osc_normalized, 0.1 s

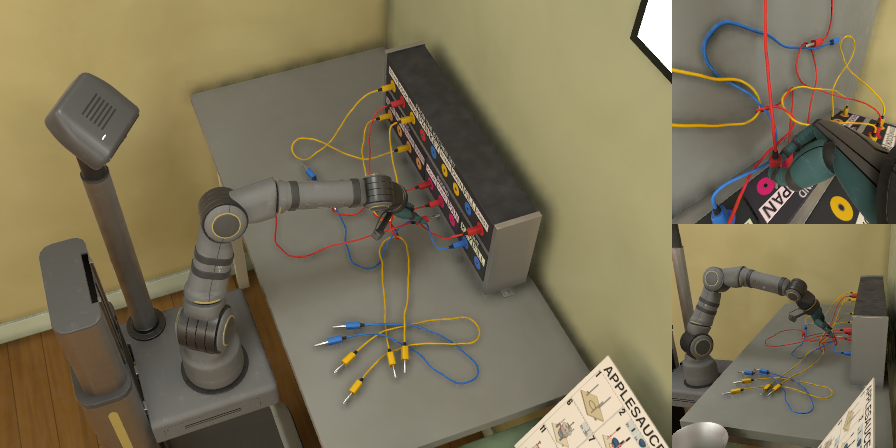R 576 82 94, 70 -29 -66, -2 91 -42, 3, tips 13 29 104, 13 50 105, 6 38 53. Base. Camera 3 -1035 1580, 20 61 -77, 94 -34 -2

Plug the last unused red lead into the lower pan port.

[0.021, 0.000, 0.006, 0.000, 0.000, 0.000, 1.00, 0.000, 0.000, 0.000, 0.000, 0.000, 0.000, 0.000, 0.000, 0.000, 0.000, 0.000, 0.000]
